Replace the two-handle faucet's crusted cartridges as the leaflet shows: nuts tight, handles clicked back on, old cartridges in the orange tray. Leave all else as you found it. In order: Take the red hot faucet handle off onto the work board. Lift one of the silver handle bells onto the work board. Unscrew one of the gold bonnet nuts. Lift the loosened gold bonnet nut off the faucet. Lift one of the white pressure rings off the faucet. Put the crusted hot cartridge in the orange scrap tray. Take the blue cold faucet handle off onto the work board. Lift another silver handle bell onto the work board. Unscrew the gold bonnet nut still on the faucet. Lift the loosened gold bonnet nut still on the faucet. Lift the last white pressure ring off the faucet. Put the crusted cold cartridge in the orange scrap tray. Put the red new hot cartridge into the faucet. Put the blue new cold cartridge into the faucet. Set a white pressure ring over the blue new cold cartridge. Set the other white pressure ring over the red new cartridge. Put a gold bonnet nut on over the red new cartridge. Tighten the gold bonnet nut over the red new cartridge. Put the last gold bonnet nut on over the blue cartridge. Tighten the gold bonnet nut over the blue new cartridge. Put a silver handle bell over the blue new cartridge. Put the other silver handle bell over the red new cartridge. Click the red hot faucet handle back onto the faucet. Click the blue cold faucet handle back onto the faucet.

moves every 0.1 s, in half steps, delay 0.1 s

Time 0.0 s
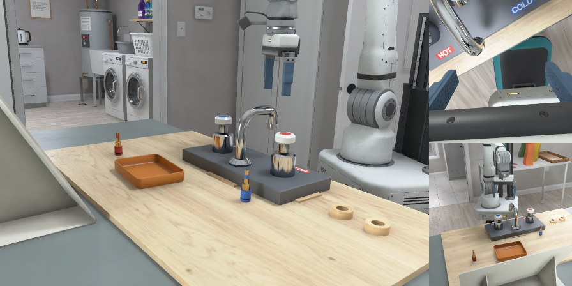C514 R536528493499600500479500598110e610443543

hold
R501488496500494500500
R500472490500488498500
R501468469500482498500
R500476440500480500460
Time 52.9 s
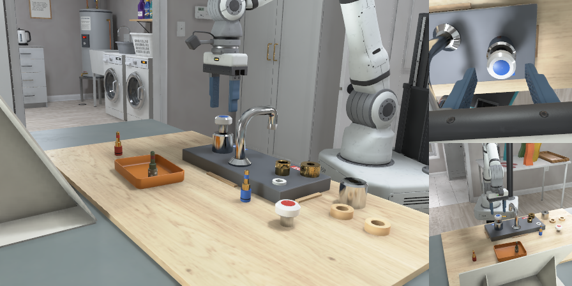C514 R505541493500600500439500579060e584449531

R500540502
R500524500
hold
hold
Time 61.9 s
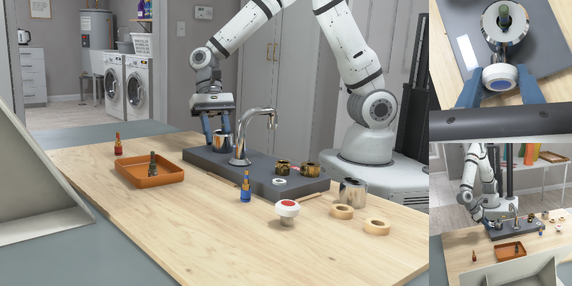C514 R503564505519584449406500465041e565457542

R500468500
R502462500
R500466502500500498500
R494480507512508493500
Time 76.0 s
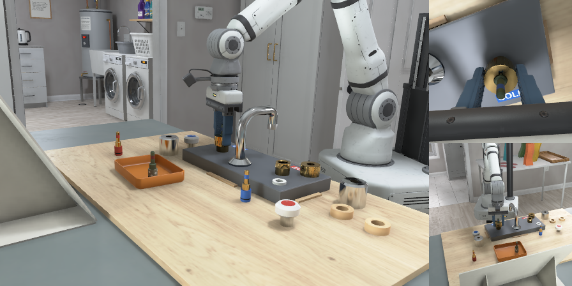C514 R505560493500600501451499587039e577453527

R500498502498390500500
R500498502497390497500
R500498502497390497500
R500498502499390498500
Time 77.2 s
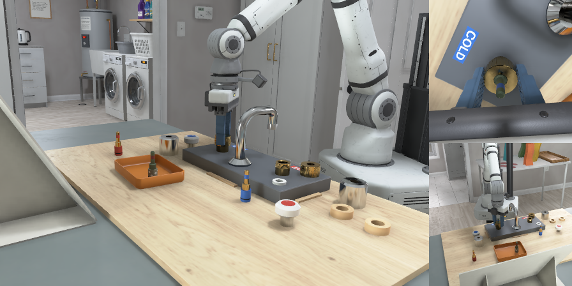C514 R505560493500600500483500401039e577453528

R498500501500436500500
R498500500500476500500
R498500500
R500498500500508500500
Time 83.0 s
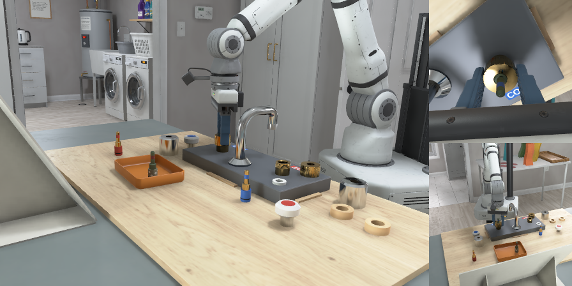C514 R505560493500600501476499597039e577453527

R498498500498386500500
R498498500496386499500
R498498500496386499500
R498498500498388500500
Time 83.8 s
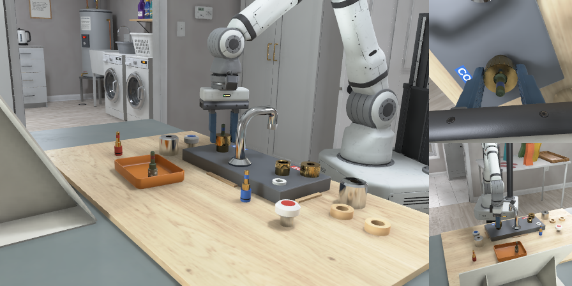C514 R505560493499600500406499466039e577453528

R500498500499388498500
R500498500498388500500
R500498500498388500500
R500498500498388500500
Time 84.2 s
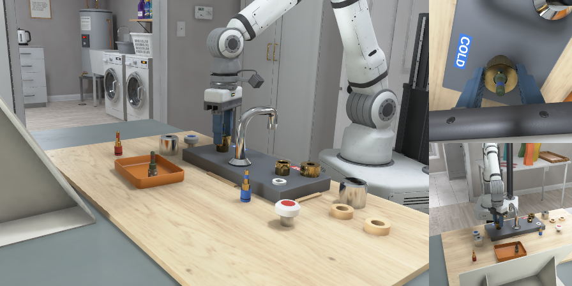C514 R505560493500600500462500408039e577453528

R500498500498394500510
R500498500498432500500
hold
hold
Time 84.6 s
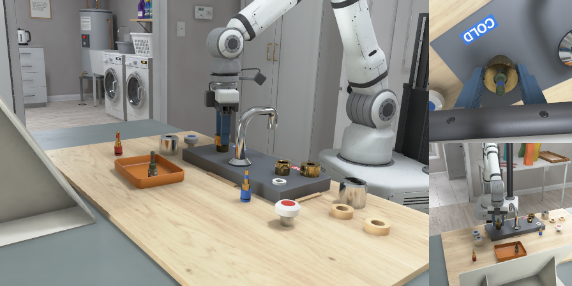C514 R505560493500600500522500402046e577453528

R500500500500508500500
R500500500500546500500
R500500500500588500500
R502500500500608500500
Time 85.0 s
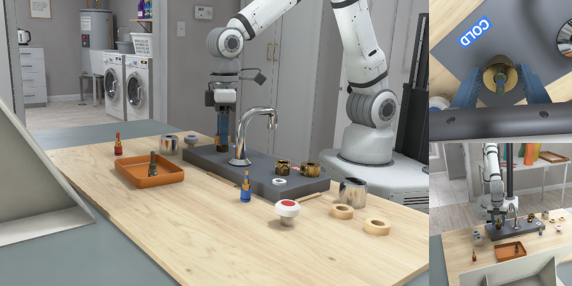C514 R505560493500600500499500400049e577453528

R502500500502612500500
R500500500502612500500
R498500500500612500500
R500500500500612500500
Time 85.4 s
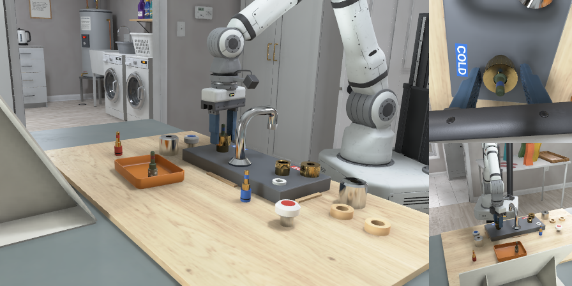C514 R505560493500600500426500433049e577453528

R500500500502612499500
R500500500502612499500
R500500500500612500500
R502498500500614500500
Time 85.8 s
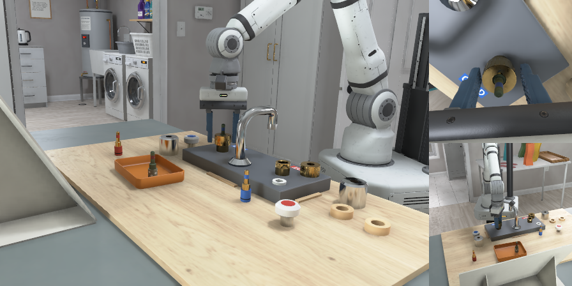C514 R505560493500600500400500510049e577453527

R500498500502614500500
R500500500502612500500
R500500500500612500500
R500500500500612500500
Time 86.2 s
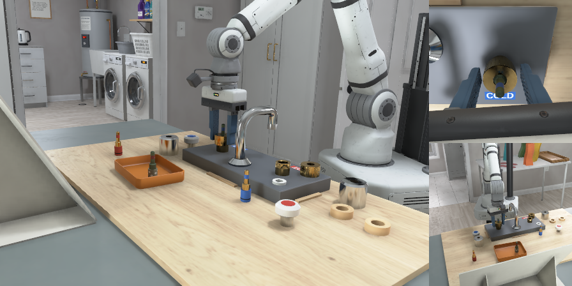C514 R505560493500600500441500581049e577453528

R500500500500612500500
R500500500500612500500
R500498500500612500500
R500498500502612499500
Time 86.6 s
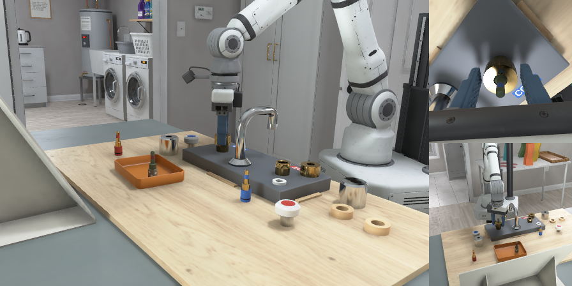C514 R505560493500600500520500598049e577453528

R500500500502612499500
R500500500500612500500
R502500500500612500500
R502500500502612500500
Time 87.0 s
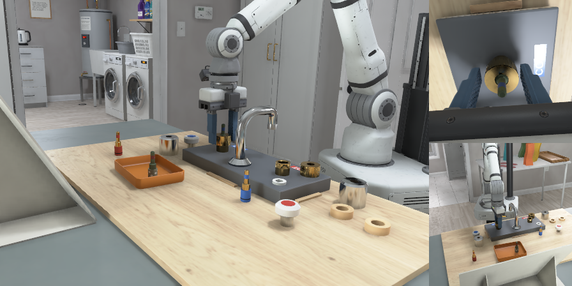C514 R505560493500600500586500551049e577453528

R500500500502612500500
R500500500500612500500
R500498500500612500500
R500498500502612500500
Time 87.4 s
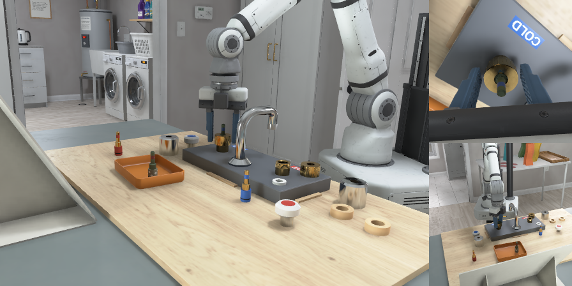C514 R505560493500600500596500471049e577453528

R500500500502604500500
R500500500500566500500
R500500500500524500500
hold
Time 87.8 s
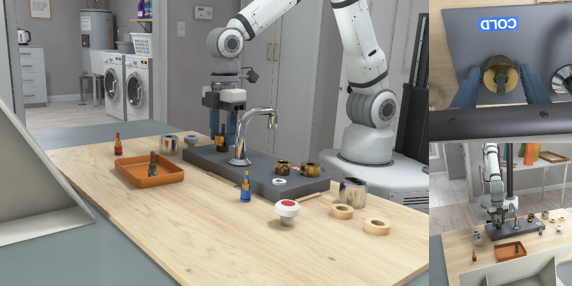C514 R505560493500600500562500422049e577453528

R500500500500500500460
R500500500500500500460
R500500500500500500460
R500500500500500500460
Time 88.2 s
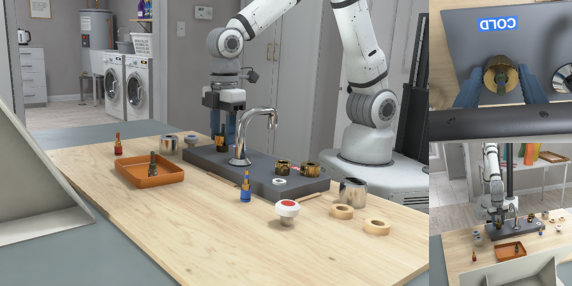C514 R505560493500600500562500422040e577453528

R500498502500500500490
R500498502500500500490
R500498502500500500490
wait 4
R500498502500454500500
R500498502500406500500
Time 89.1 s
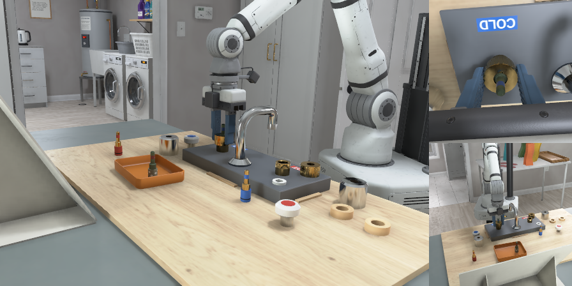C514 R505560493500600500562500421039e577453528

R500498502498388500500
R500498502498388500500
R500498502498386500500
R500498502498386500500
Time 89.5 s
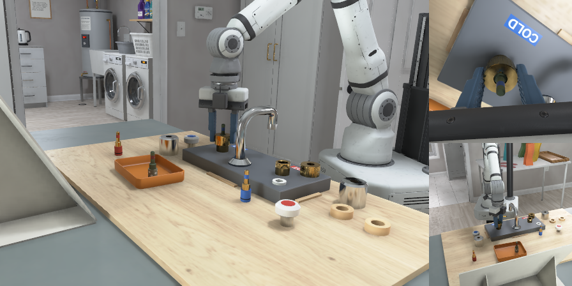C514 R505560493500600500599500484039e577453527

R500498502498386500500
R498498501498386500500
R498498501498386500500
R498498501498386500500
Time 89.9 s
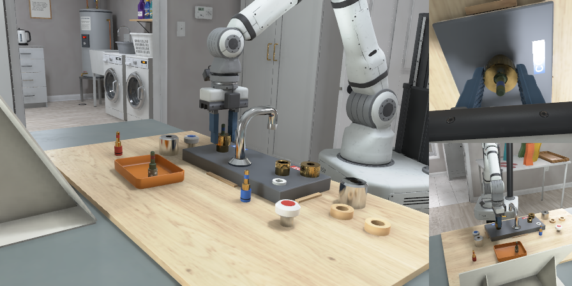C514 R505560493500600500578500562039e577453528

R498498501498386500500
R498498501498386500500
R498498501498386501500
R498498501498386501500
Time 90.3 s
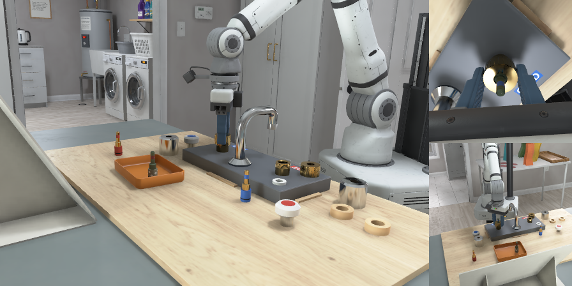C514 R505560493501600500507499600039e577453528

R498498500498386501500
R498498500498386500500
R498498500498386500500
R498498500496388499500
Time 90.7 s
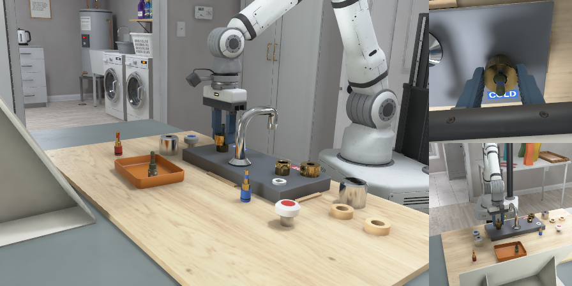C514 R505560493500600501430499572039e577453528

R498498500496388499500
R499498498499388498500
R499498498499388498500
R499498498499386498500
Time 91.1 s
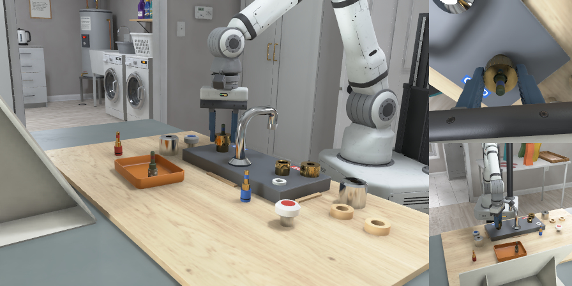C514 R505560493499600500400499497039e577452528

R500498498499386498500
R500498498499388498500
R500498498499388498500
R500498500498388500500
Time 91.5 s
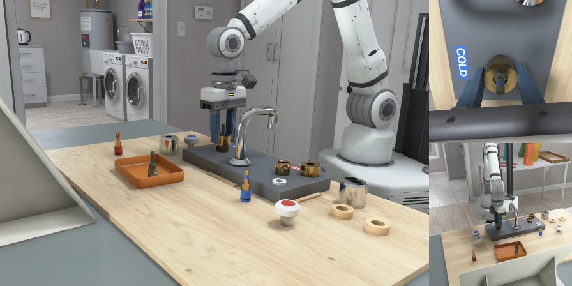C514 R505560493500600500435500424039e577453528

R500498500498388500500
R500498500498396500510
R500498500498434500500
R500500500498474500500
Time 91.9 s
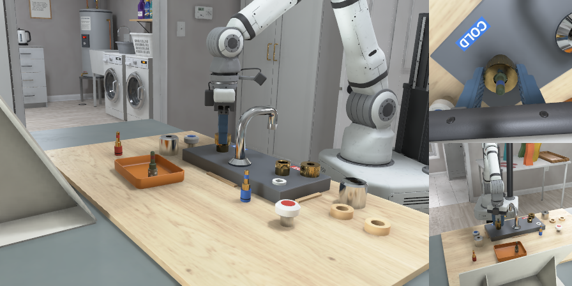C514 R505559493500600500511500401040e577453528

R502500500500496500500
R502500500500508500500
R500500500500546500500
R500500500500588500500
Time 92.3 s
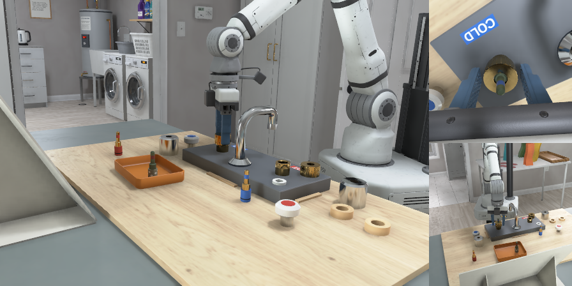C514 R505559493500600500520500402049e577453528

R500500500502610500500
R500498500502612500500
R500500500500612500500
R500500500500612500500
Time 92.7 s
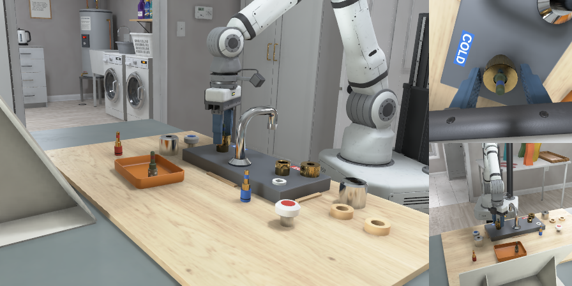C514 R505559493500600500450500414049e577453528

R500500500502612500500
R500500500502612499500
R500500500500612500500
R500498500500612500500
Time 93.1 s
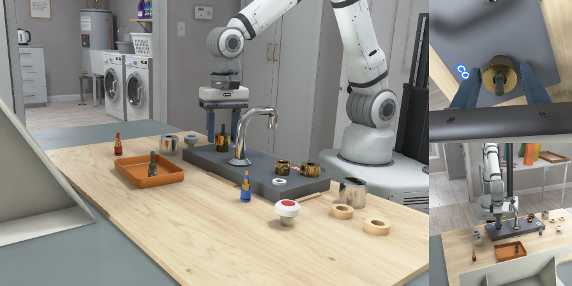C514 R505560493500600500402500479049e577453528

R502498500500612500500
R500500500502612500500
R500500500502612500500
R500500500500612500500
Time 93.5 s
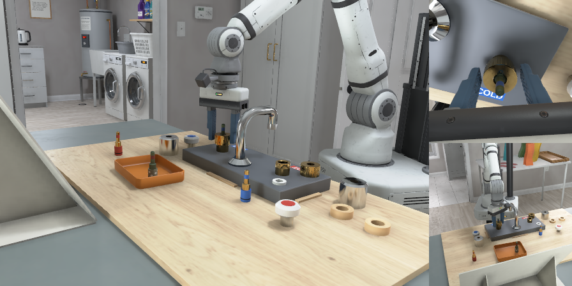C514 R505559493500600500419500558049e577452528

R500500500500612500500
R500500500500614498500
R500500500500612500500
R500498500500612500500
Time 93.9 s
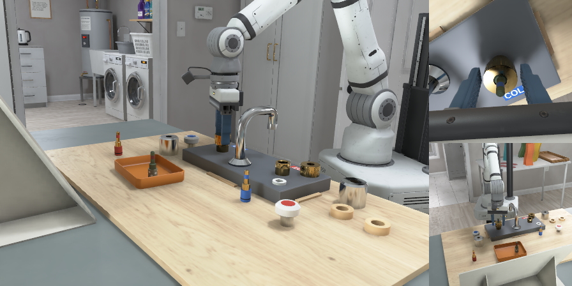C514 R505559493500600500489500599049e577453528

R502498500500612500500
R500500500502612500500
R500500500502612500500
R500500500500612500500
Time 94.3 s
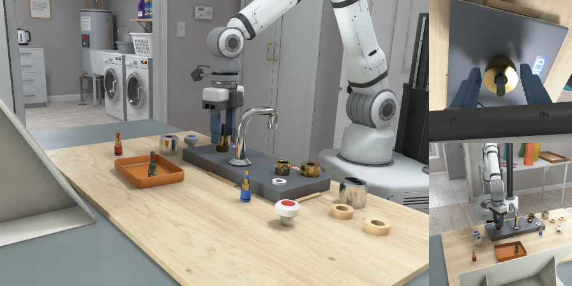C514 R505559493500600500566500575049e577453528

R500500500500612500500
R500500500500612500500
R500498500500612500500
R502498500502612500500
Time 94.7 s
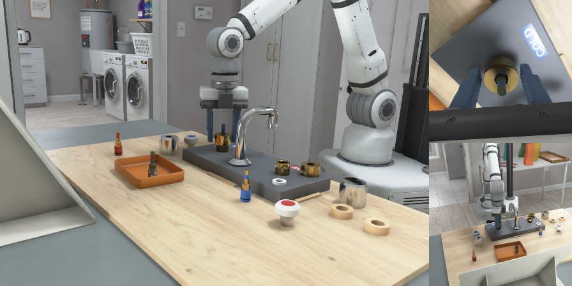C514 R505560493500600500600500502049e577453528

R500500500502612500500
R500500500500606500500
R500500500500566500500
R500500500500524500500
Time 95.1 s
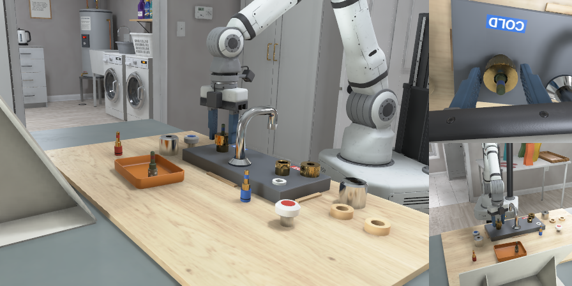C514 R505559493500600500570500429049e577453528

R500500500
R500500502500500500460
R500498500500500500460
R500500500500500500460
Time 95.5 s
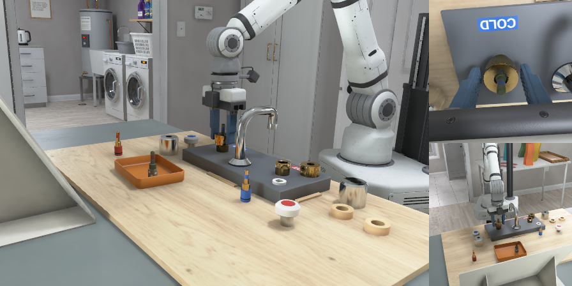C514 R505559493500600500562500421049e577453528

hold
R502500500500500500460
hold
hold
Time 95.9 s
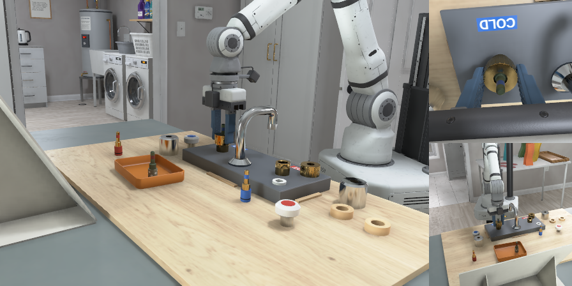C514 R505559493500600500562500421039e577453528

hold
R500500502500452500500
R500500502500406500500
R500500502500388500500
R500500502498386500500
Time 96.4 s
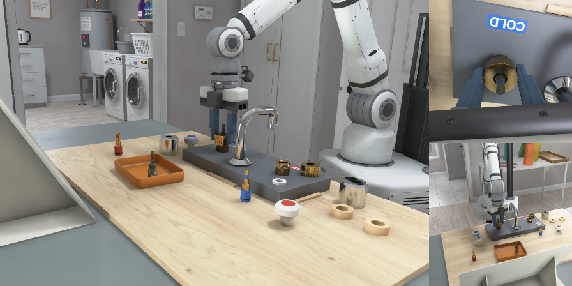C514 R505559493500600500584500446039e577453528

R500500502498386500500
R500500502498386500500
R500500502498386500500
R500500502498386500500
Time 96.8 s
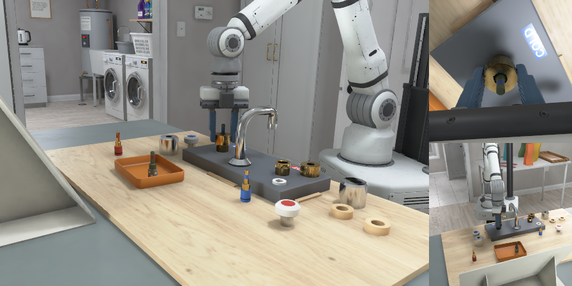C514 R505559493500600500597500526039e577453528

R498500501500386500500
R498500501500386500500
R498500501498386500500
R498500501498386500500
